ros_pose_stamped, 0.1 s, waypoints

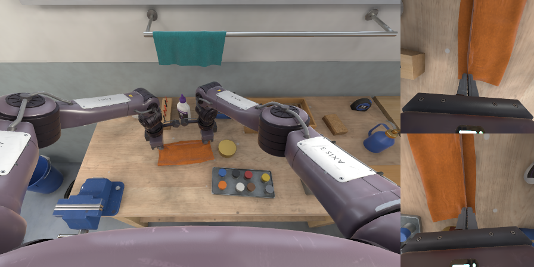R 565 -22 27, 0 0 -100, 99 15 0, 2. L 533 179 27, -1 0 -100, -99 -15 1, 2. Base. Head 0 56. Camera 130 1 737, 55 0 -83, 0 -100 0
right_pose: {position: {x: 0.5645, y: -0.0224, z: 0.0269}, orientation: {x: -0.653, y: -0.758, z: 0.001, w: 0.002}}
right_gripper: {position: 0.0018}
left_pose: {position: {x: 0.5331, y: 0.1785, z: 0.0267}, orientation: {x: 0.758, y: -0.652, z: -0.002, w: 0.002}}
left_gripper: {position: 0.0018}
base: {forward: 0.0000, left: 0.0000, turn_left: 0.000}
head: {pan: -0.001, tilt: 0.978}

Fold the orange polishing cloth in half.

right_pose: {position: {x: 0.5678, y: -0.0219, z: 0.0202}, orientation: {x: -0.650, y: -0.760, z: -0.001, w: -0.001}}
right_gripper: {position: 0.0034}
left_pose: {position: {x: 0.5346, y: 0.1791, z: 0.0205}, orientation: {x: 0.759, y: -0.652, z: -0.001, w: -0.002}}
left_gripper: {position: 0.0029}
base: {forward: -0.0002, left: 0.0005, turn_left: 0.000}
head: {pan: -0.005, tilt: 0.977}
